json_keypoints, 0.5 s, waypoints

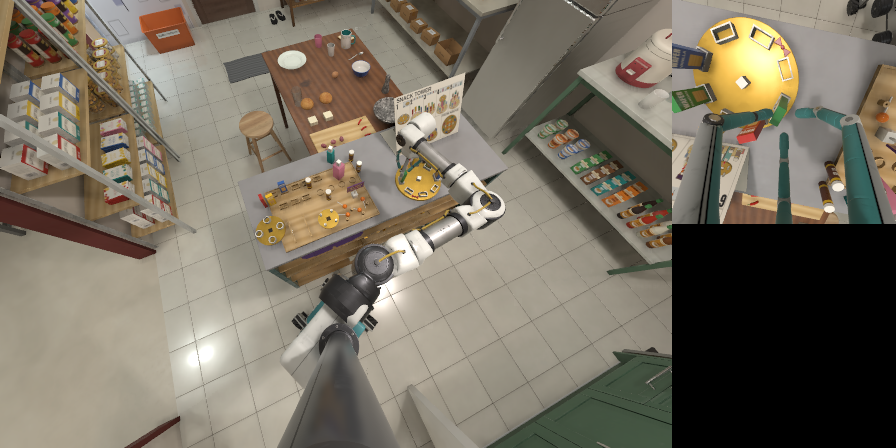R 194 -764 116, -1 -6 -100, 70 71 -5, 39, tips 0 -26 199, 23 13 199, -22 13 199. Base. Head -50 68. Camera 21 -57 1041, 24 -28 -93, -76 -65 0
{"arm": {"points": [196.1, -756.5, 235.6, 173.6, -784.8, 117.4, 215.4, -742.7, 114.3], "thumb": [0.0, -26.1, 199.4], "index": [22.7, 13.3, 199.4], "middle": [-22.3, 13.2, 199.2]}, "base": [0.0, 0.0, 0.000], "head": [-0.865, 1.186]}

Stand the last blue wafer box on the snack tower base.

{"arm": {"points": [334.0, -621.1, 268.2, 305.5, -637.3, 149.0, 360.5, -614.6, 147.6], "index": [22.9, 13.3, 199.4], "middle": [-22.6, 13.2, 199.2]}, "base": [0.0, 0.1, 0.000]}
